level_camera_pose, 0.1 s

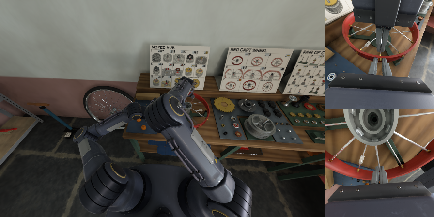R 59 597 429, -27 95 -13, 42 0 -91, 2. L 13 598 407, 68 66 32, 43 0 -90, 13. Base. Head 5 52. Camera 678, 0 79 62, 100 0 0
R515649357473595487542500409002 L503650352568566532543500410013 B500500500 E500500

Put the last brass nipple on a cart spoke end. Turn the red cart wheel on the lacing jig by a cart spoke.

R514649357472595487542500409000 L503653353568566532543500410014
